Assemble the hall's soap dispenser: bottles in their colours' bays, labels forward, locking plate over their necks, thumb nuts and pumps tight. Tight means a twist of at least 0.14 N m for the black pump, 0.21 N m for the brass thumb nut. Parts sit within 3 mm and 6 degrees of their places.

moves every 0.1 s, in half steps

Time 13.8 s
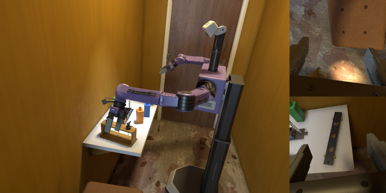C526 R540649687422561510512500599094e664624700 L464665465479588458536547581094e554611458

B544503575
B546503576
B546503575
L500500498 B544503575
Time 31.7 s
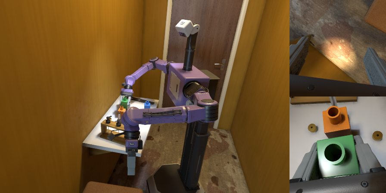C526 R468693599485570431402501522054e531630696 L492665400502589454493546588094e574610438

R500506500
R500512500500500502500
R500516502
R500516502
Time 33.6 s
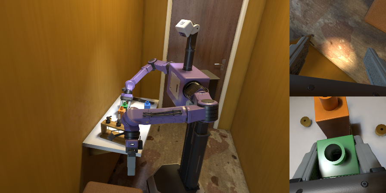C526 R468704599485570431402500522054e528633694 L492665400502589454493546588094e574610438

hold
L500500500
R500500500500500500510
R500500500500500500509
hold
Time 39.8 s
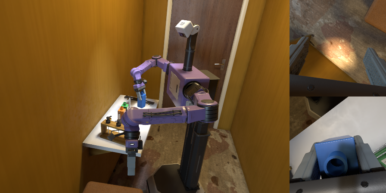C526 R503685616528592474433500426054e536625698 L492665400502589454493546588094e574611438

R398490513500604502500
R394506513500604502500
R393524516498602502500
R399538517498598502500
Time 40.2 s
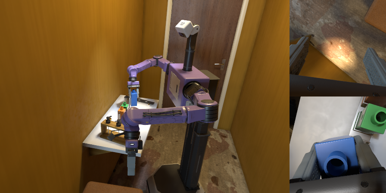C526 R484685618507593463402500482054e538625699 L492665400502589454493546588094e574611438

R423546515500578500500
R449546509500554500500
R475538506500528502500
R490528502
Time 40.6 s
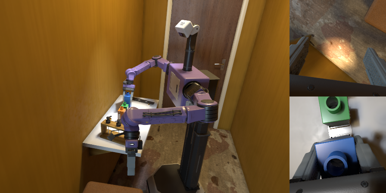C526 R473693620492592463402500522054e536626698 L492665400502589454493546588094e574611438

R498514500
R500506500
hold
hold
hold
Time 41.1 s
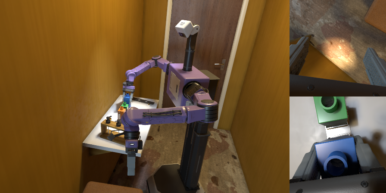C526 R472695620491592463403499523054e536626698 L492665400502589454493546588094e574611438

R502506500
R502510500
R502516500
R500516500
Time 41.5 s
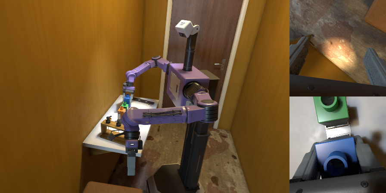C526 R473697620491592463403499522054e536626698 L492665400502589454493546588094e574611438

R500516500
R500516500
R502518500
R500520500
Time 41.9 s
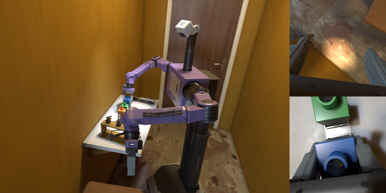C526 R473700620491592463403499522054e535627698 L492665400502589454493546588094e574611438

R500524500
R500528500
R500526500
R500520502
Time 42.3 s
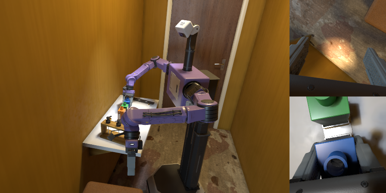C526 R473705620491592463403499522054e534627697 L492665400502589454493546588094e574611438

hold
hold
hold
R500500500500500498500
hold
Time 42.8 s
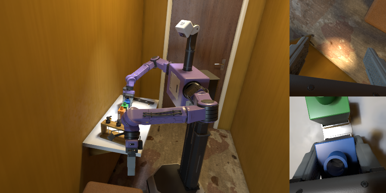C526 R473706620491592463403499522054e533627697 L492665400502589454493546588094e574611438

hold
R502502500500500500510
R502502500500500500509
hold
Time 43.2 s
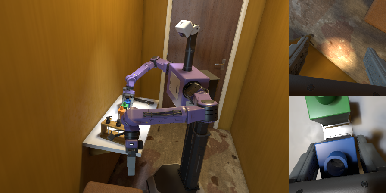C526 R473706620491593463403500522063e533628697 L492665400502589454493546588094e574611438

hold
R500498500
R500488502
R501476506
R503458512500502500500
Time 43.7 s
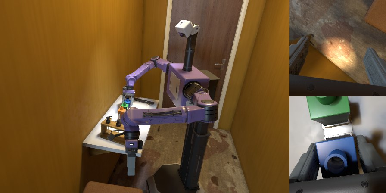C526 R473704620491592463403500522063e534627697 L492665400502589454493546588094e574611438

R507442521502508500500
R514432542505522497500
R521432565509542494500
R534444595512566491500
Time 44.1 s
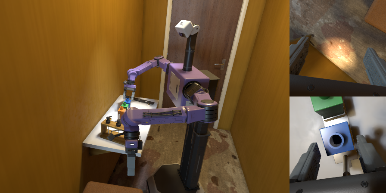C526 R475693627488594467406500535063e543626701 L492665400502589454493546588094e574611438

R542458616516584490500
R548474624515592486500
R549488626515592484500e599504504
R551502626512594481500e585500497
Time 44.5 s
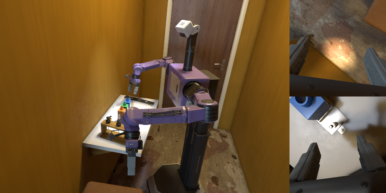C526 R483687649481597484438501578063e563628703 L492665400502589454493546588094e574611438

R553518625510596479500e576498493
R551540620507600478500
R550562612505600476500
R545576599501594477500
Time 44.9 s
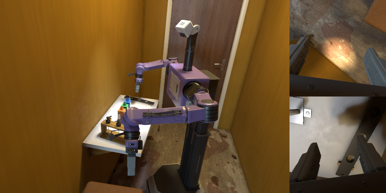C526 R492693671489599498495502600063e575628702 L492665400502589454493546588094e574611438

R539576581500584482500
R530562559499564486500
R521542540500544490500
R511522522501524494500
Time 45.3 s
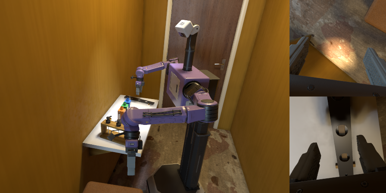C526 R497705683499600499538501592063e578630702 L492665400502589454493546588094e574611438

hold
R500502502
hold
hold
R500512500
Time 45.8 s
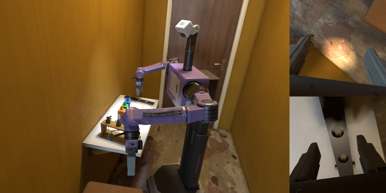C526 R498706684500600500543500591063e577630702 L492665400502589454493546588094e574611438

R500526500
R500546500
R500558500500498502500
R500564500
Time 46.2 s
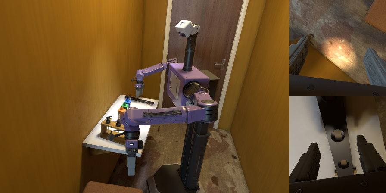C526 R498713684500600500542500591063e575630702 L492665400502589454493546588094e574611438

R500560500
R500548500
R500532498500500500500
R500516500
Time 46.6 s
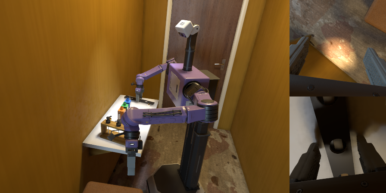C526 R498722684500600500542500591063e572631702 L492665400502589454493546588094e574611438

R500506500
hold
hold
R500500500500500500460
